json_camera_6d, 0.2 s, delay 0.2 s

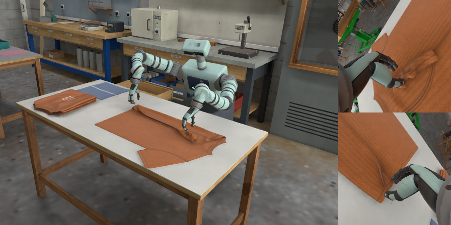R -218 -79 1922, 18 76 62, -59 59 -55, 34, tips 12 16 104, 18 63 105, 3 63 105. L 109 78 1583, 11 86 49, 76 -39 51, 34, tips 12 -16 104, 18 -63 105, 3 -63 105. Base. Camera 1575, 3 -92 -40
{"right": {"position": [-0.218, -0.079, 1.922], "rotation": [0.790, 0.267, -0.552, -0.587, 0.592, -0.553], "gripper": 0.034, "thumb": [0.012, 0.016, 0.104], "index": [0.018, 0.063, 0.105], "middle": [0.003, 0.063, 0.105]}, "left": {"position": [0.109, 0.078, 1.583], "rotation": [-0.637, -0.320, 0.701, 0.763, -0.393, 0.513], "gripper": 0.034, "thumb": [0.012, -0.016, 0.104], "index": [0.018, -0.063, 0.105], "middle": [0.003, -0.063, 0.105]}, "base": [0.000, 0.000, 0.000]}

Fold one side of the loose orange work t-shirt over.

{"right": {"position": [-0.218, -0.095, 1.914], "rotation": [0.790, 0.264, -0.553, -0.599, 0.521, -0.608], "gripper": 0.042, "thumb": [0.012, 0.012, 0.104], "index": [0.018, 0.067, 0.105], "middle": [0.003, 0.067, 0.105]}, "left": {"position": [0.112, 0.060, 1.580], "rotation": [-0.649, -0.322, 0.689, 0.759, -0.333, 0.560], "gripper": 0.042, "thumb": [0.012, -0.012, 0.104], "index": [0.018, -0.067, 0.105], "middle": [0.003, -0.067, 0.105]}, "base": [0.000, 0.000, 0.000]}
